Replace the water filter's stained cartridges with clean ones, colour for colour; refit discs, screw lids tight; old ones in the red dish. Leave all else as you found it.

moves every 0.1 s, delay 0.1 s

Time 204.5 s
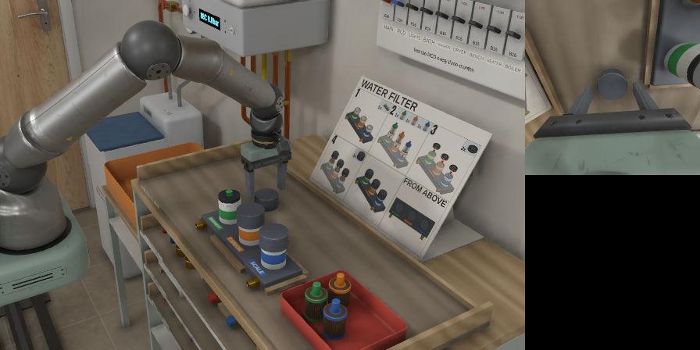C528 R504679560500600500414500449074e455574500

R500508500
R500503500500500500460
R500500500500500500460
R500500500500500500460
R500500500500500500490
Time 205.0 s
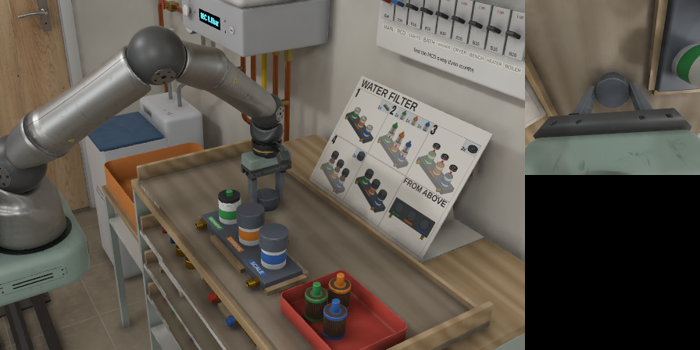C528 R504682560500600500414500449057e456575501

R500498500500500500490
R500491500500500500490
R500481500
R498466497500498500500
R494455493500494500500e480480487
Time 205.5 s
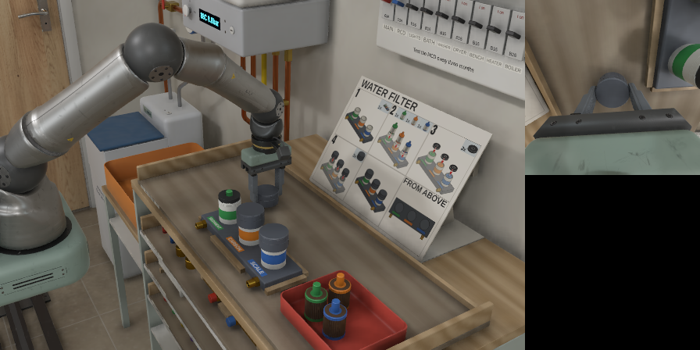C528 R504676560500600500414500449057e452570499

R487454485500487500500
R480461477500479500500
R472476469500471501500
R468490464500466501500
R469498465500468501500e473492466
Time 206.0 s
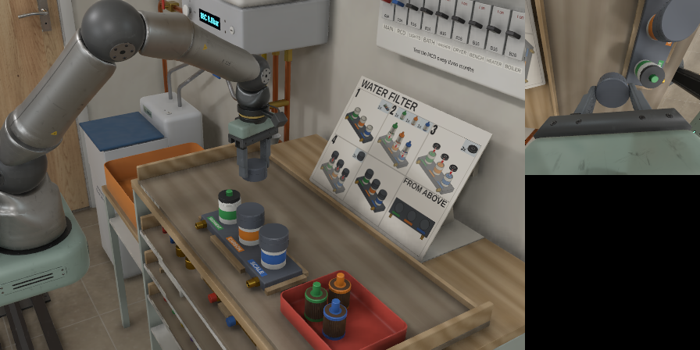C528 R493657548500600500439500420057e436559485

R474500470500473500500e477496471
R483500480500482500500e485498481
R491500490500490501500
R497501497
hold
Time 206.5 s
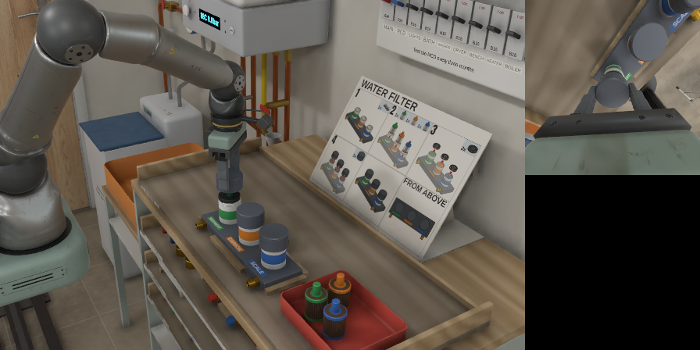C528 R483657536500600500472500404057e429558476

R500500499
hold
hold
hold
R500505500
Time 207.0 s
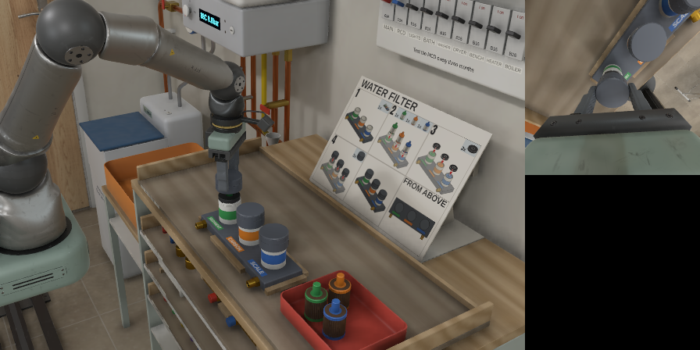C528 R483657536500600500472500404057e429558476

R500510499
R501513499
R500513500
R500512501
R500510500499504500500
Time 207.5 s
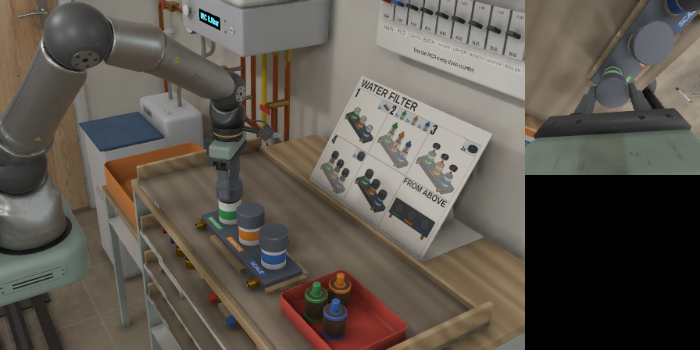C528 R483664536499600500471500404057e432560476

R500506500499525499500
R499502500500547500500
R500501500500557500500
R500500500500559500500e490486523
R500500499500559500500
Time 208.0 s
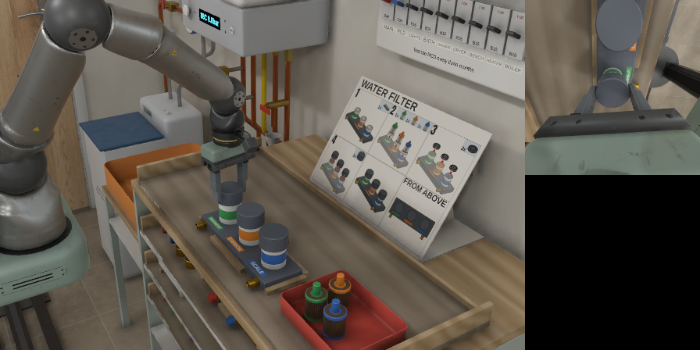C528 R483664536500600500411500455057e429554486

R500500499500559500500
R500500499500559500500
R499500499500559500500
R499500499500558500500e495494517
R499500499499558500500
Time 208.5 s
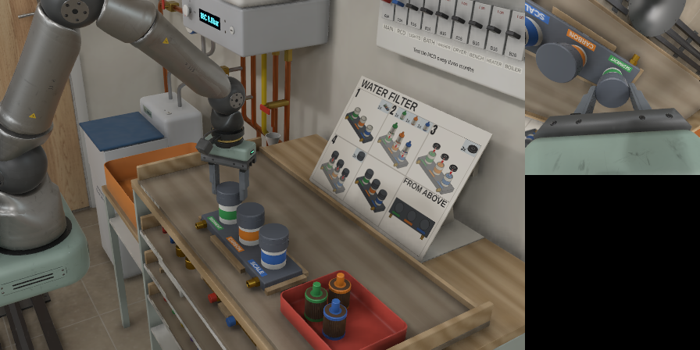C528 R483665536500600500428500569057e424548498

R499500499500559500500
R499500499500559500500
R500500500500559501500
R500500500500559501500
R500500500500559500500e497499510
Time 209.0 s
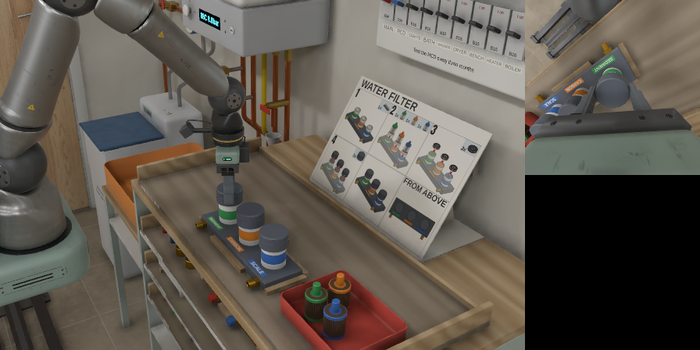C528 R483665536500600500520500598057e422546507

R500500500500558500500
R500500500500558500500
R500500500500559500500
R500500500500559500500
R500500500500558500500
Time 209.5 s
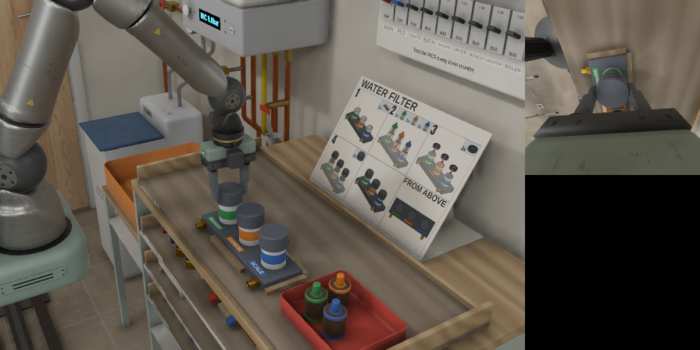C528 R483665536500600500597500524057e420545513

R500500500500558500500
R500500500500559500500e498499507
R500500500500559500500
R500500500500555500500
R500500500500534500500
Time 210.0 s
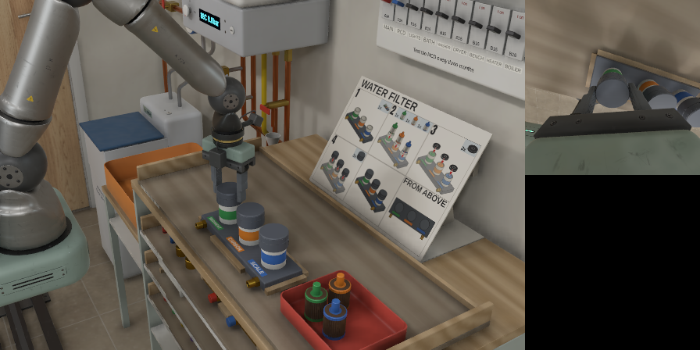C528 R483665536500600500566500425057e419545519

R500500500500512500511
hold
hold
hold
R500500500500496500500
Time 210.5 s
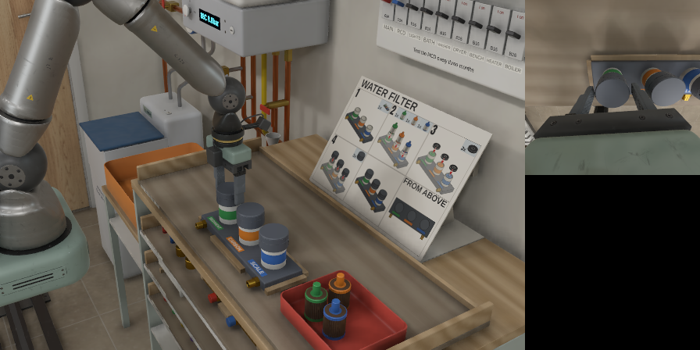C528 R483665536500600500558500418068e419545519

R500500500500475500500
R500500500500453500500
R500500499500443500500
R500500500500441500500e503501487
R500500500500441500500
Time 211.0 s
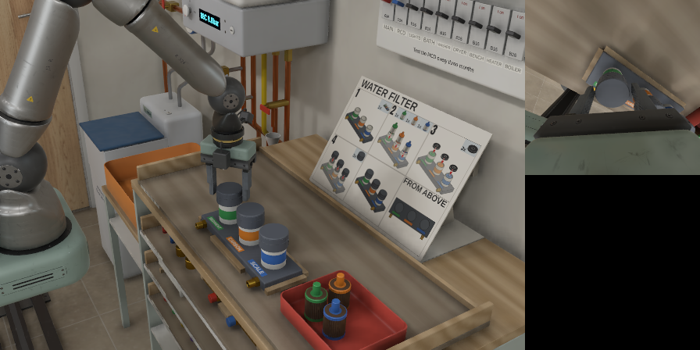C528 R483665536500600500599500486068e419545515

R500500499500441500500
R499500500500441501500
R500500501500442501500
R501500500500442500500e504502486
R500500500500441500500
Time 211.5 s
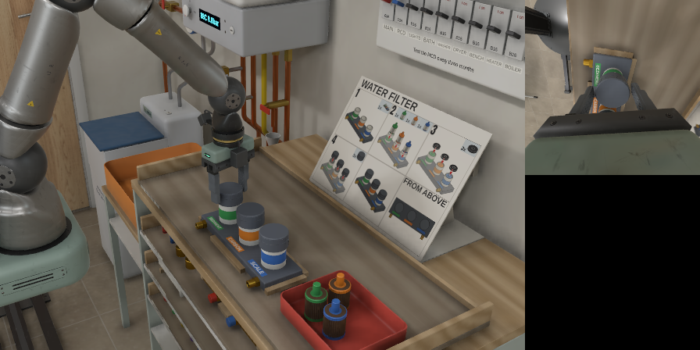C528 R483665536500600500555500583068e421546509

R499500499500441500500
R500501500500441500500
R500501500500442500500
R500500500500442501500e506504483
R500499500500441501500
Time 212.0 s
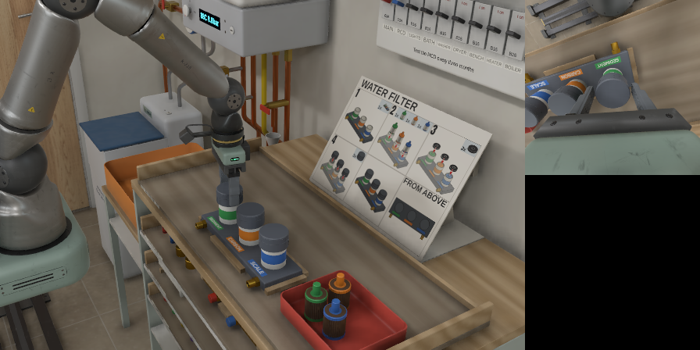C528 R483665536500600500449500586068e423548501

R501500500500441500500
R500500501500441500500e506507481
R499500500500442500500
R500500499500442500500
R500501500500441500500e509511477
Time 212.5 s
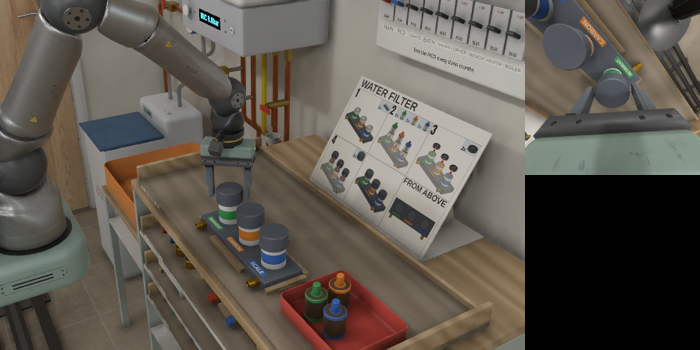C528 R483665536500600500402500480068e427551491

R500501500500441500500
R500500500500446500500
R500500500500467500500
R501500500501489500460
R500500500500498500460
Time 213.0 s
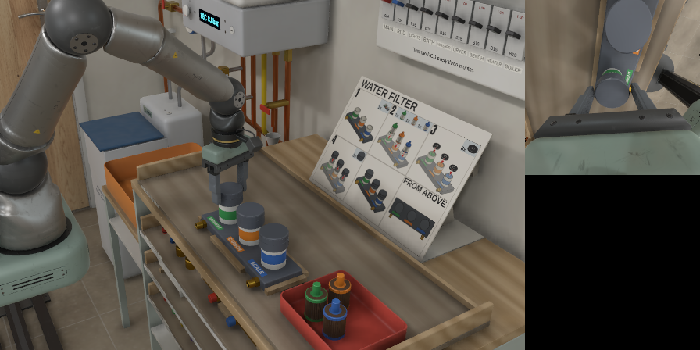C528 R483665536500600500433500425057e430556482

R500500500500500500460
R500500500500501500490
R500500500500501500490
R500500500500500500490
hold
hold
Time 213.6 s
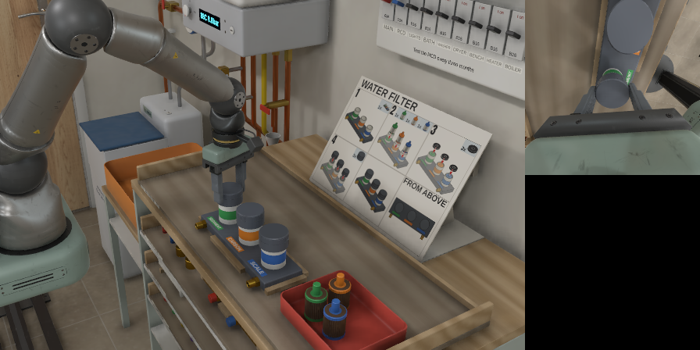C528 R483665536500600500433500426058e430556482

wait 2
R499500500500525500500
R499500500500550500500e493488519
R500500500500558500500
R500500500500559500500
R500500500500559500500
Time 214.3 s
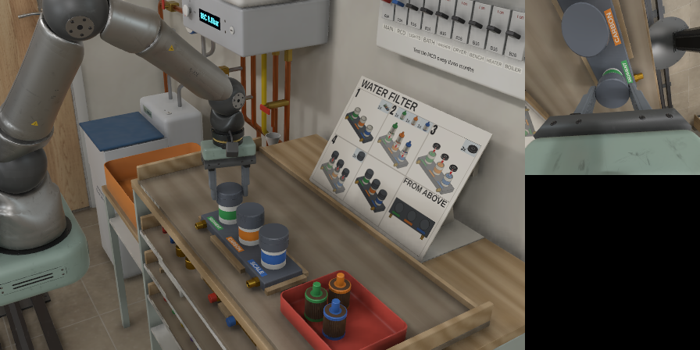C528 R483665536500600500400500498058e427551492

R500500501500559500500
R500500501500559500500e494495517
R500500500500558500500
R501500500500558500500
R501500500500559500500
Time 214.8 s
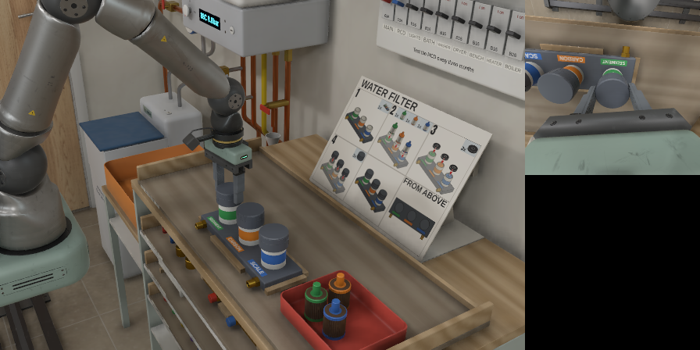C528 R483665536500600500454500589058e423547502

R501500500500559500500
R501500500500558500500
R501500500500559500500e498498510
R501500500500559500500
R501500499500559500500
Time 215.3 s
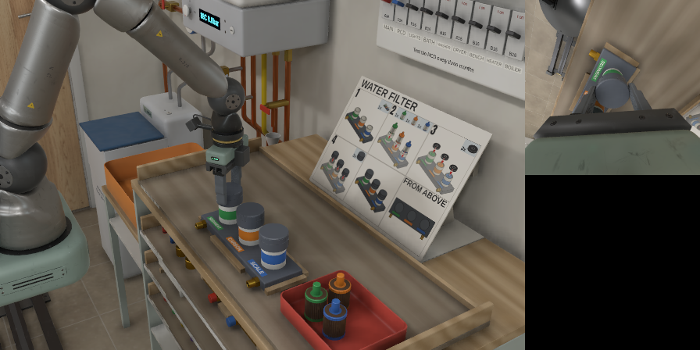C528 R483665536500600500561500579058e421546509

R501500499500559500500
R501500499500559500500
R500500499500558500500
R500500499500558500500e498499507
R500500499500559500500
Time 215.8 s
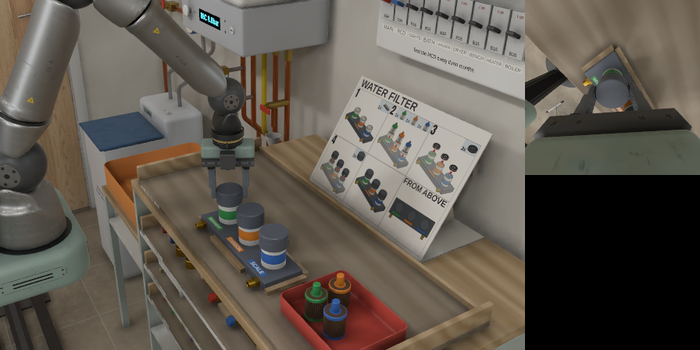C528 R483665536500600500598500480058e420545516

R500500499500559500500
R500500499500554500500
R500500499500534500500
R500499499500512500510
hold
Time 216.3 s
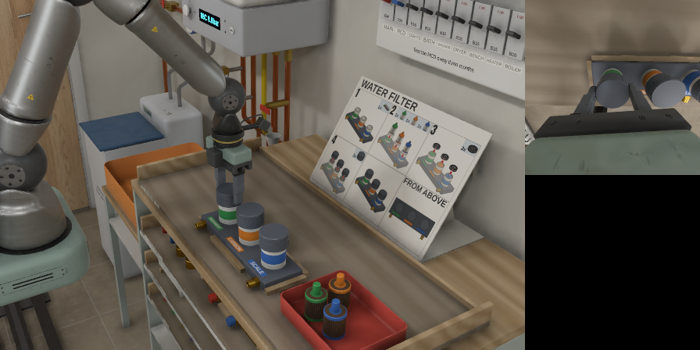C528 R483665536500600500558500418068e419545519

R499500500
hold
R500500500500496500500
R500500500500475500500
R500500500500453500500
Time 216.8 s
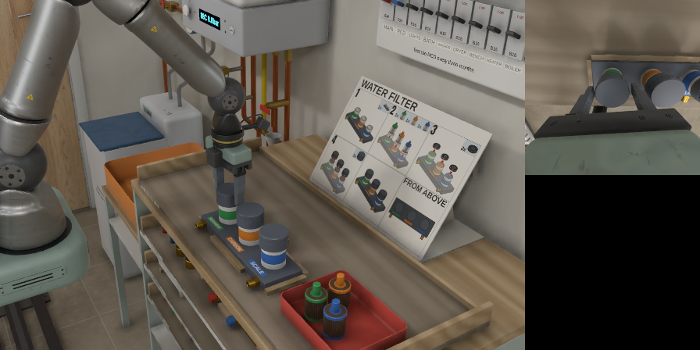C528 R483665536500600500570500429068e419545519

R500500500500443500500e503501488
R500500500500441500500
R500500500500441500500
R500500501500441500500
R500500500500442500500
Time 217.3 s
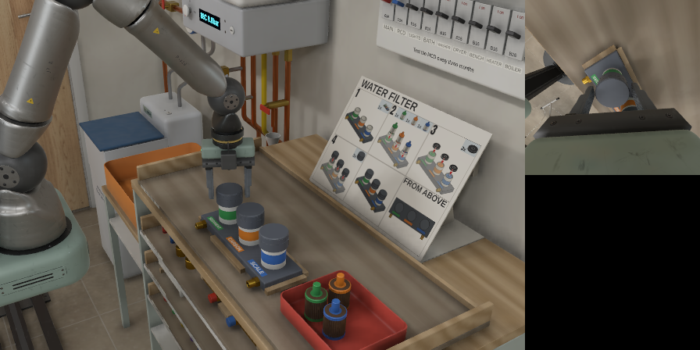C528 R483665536500600500595500531068e420545513

R500500499500442500500e504502487
R500500500500441500500
R500500500500441500500
R500500500500442500500
R500501500500442500500e505504485
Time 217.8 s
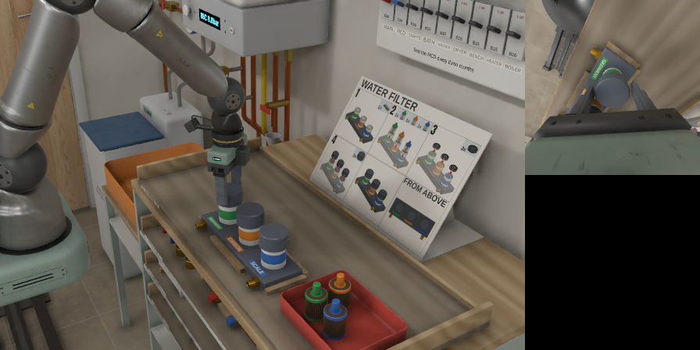C528 R483665536500600500514500599068e422546507

R500501500500441500500
R500500500500441500500
R500499500500442500500
R500500500500442500500e507506481
R500500500500441500500
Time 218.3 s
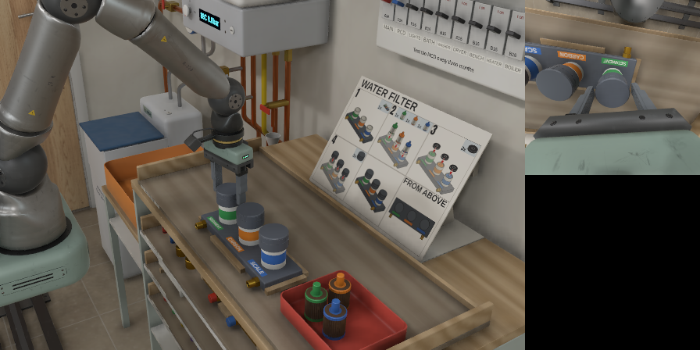C528 R483665536500600500417500555068e425549498

R500500500500441500500
R500500500500442500500
R500500500500446500500e508510478
R500500500500466500500
R500501500500488500460
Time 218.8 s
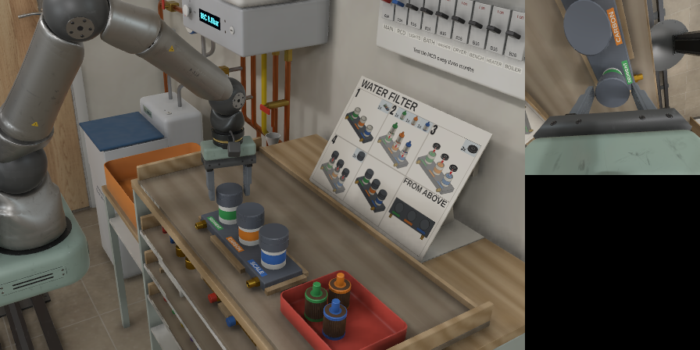C528 R483665536500600500407500463068e428553487

R500500501500498499460
R500500500500501500460
R500500500500501500490
R500500500500505500490
R500500500500525500490
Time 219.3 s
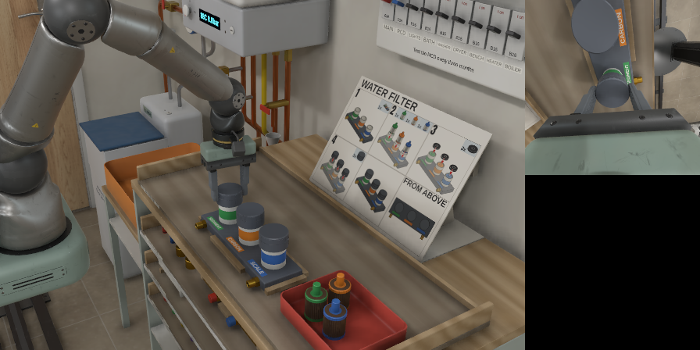C528 R483665536500600500407500464057e428553488

R500500500500547500500
R500500500500557500500
R500500500500558500500e493493519
R500500500500559500500
R500500500500559500500
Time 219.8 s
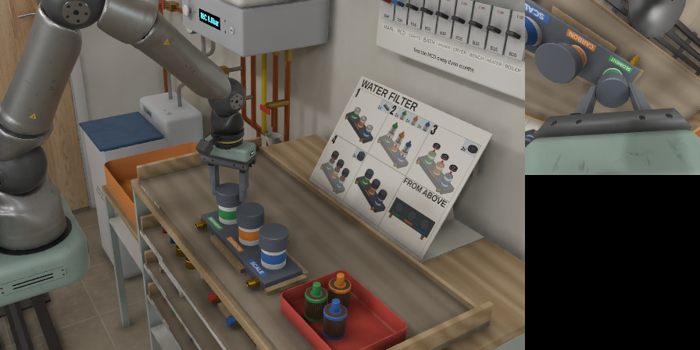C528 R483665536500600500421500561057e424549498

R500500500499558500500
R500500500500559500500e497496514
R500500500500559500500
R500500500500559500500
R500500500500559500500
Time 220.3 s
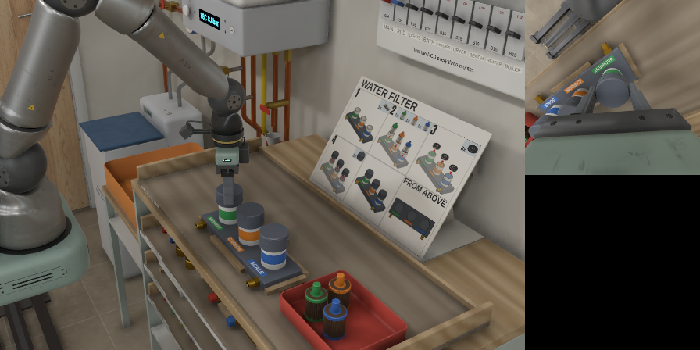C528 R483665536500600500520500598057e422546507

R500500500500559500500
R500500500500558500500
R500500500500558500500e498500508
R500500500500559500500
R500500500500559500500
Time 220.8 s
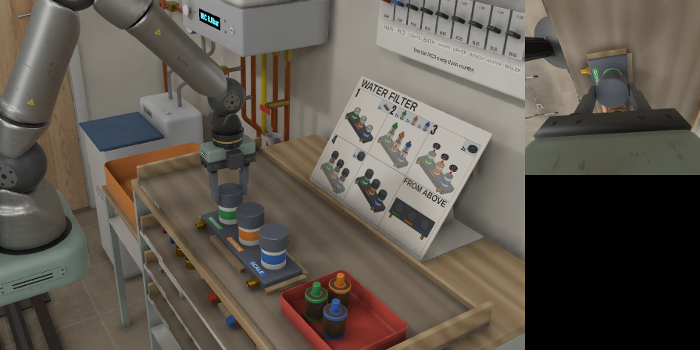C528 R483665536500600500597500524057e420546513

R500500500500559500500
R500500500500559500500
R500500500500558500500
R500500500500554500500
R500500500500534500500
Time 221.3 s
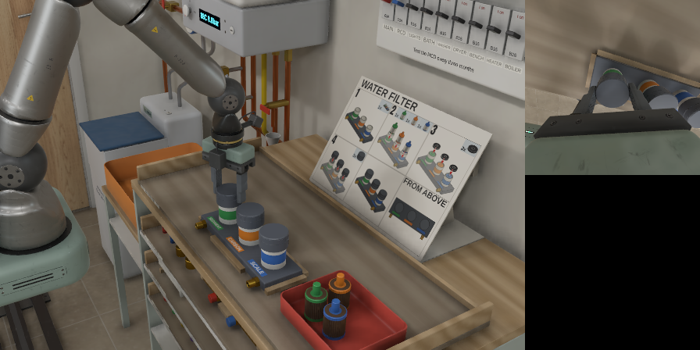C528 R483665536500600500566500425057e419545520

R500500500500512500500
hold
hold
R500500500500500500511
hold
hold
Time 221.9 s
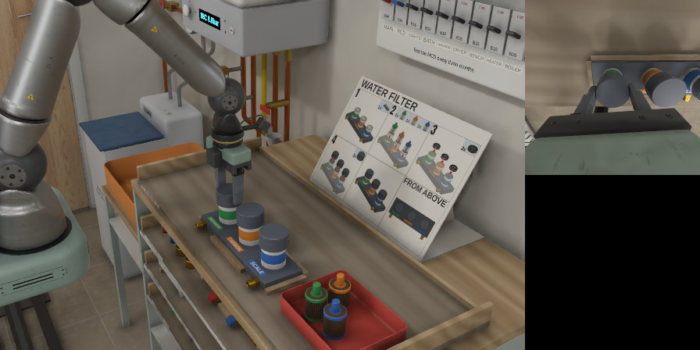C528 R483665536500600500557500418068e419545520

hold
R500500500500496500500
R500500500500475500500e502500492
R500500500500453500500
R500500499500444500500
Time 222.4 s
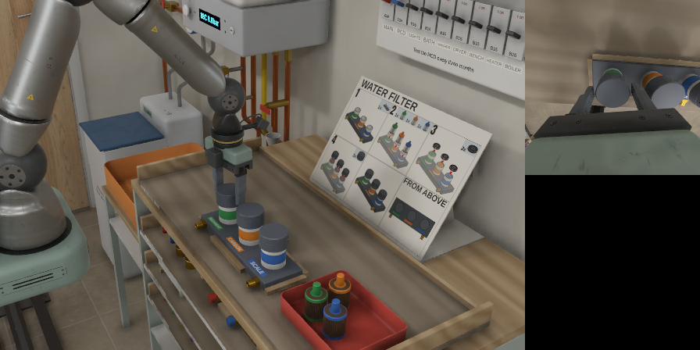C528 R483665536500600500577500436068e419545518

R500500500500442500500
R500500500500442500500
R500500500500442501500
R500500500500442501500e504502486
R500500500500442500500
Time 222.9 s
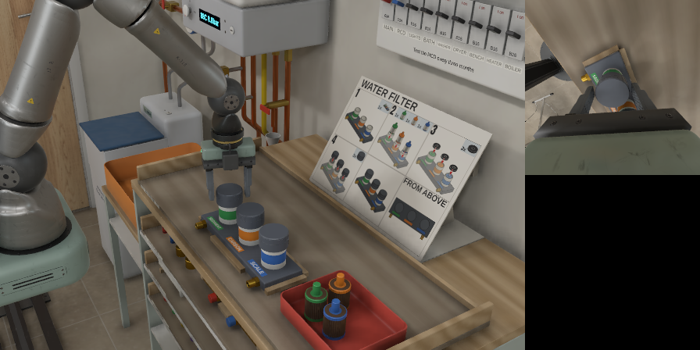C528 R483665536500600500592500540068e421546512

R500500500500442500500
R500500501500442500500
R500500500500442500500
R500500499500442500500e505503484
R500500500500442500500
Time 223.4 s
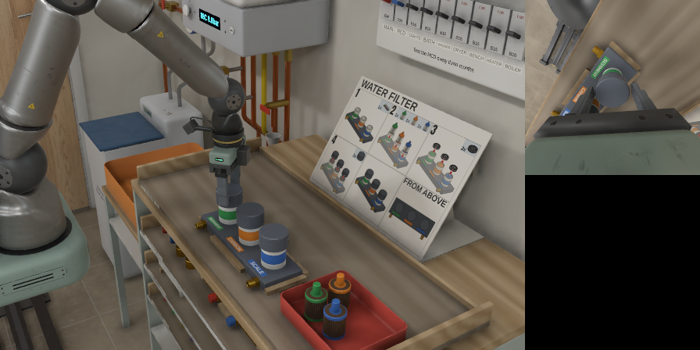C528 R483665536500600500504500600068e423547505

R500500499500442500500
R499500500500442501500
R500500500500442501500
R501500500500442500500e507507480
R500500500500442500500
